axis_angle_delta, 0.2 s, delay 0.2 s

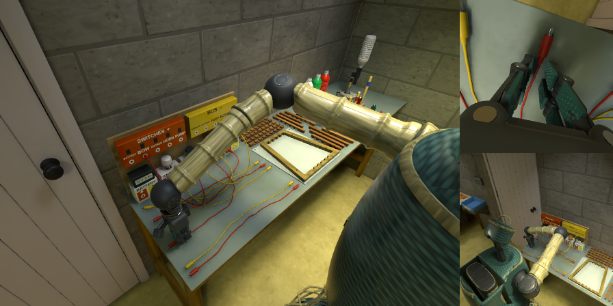R 565 321 20, 1 -9 -100, 100 9 0, 20. Camera 99 458 762, 63 -46 -63, -59 -81 1

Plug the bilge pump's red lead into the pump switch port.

position: 0.0 0.0 -0.2; rotation: -0.87 -0.49 0.00 0.4; gripper: 0.0
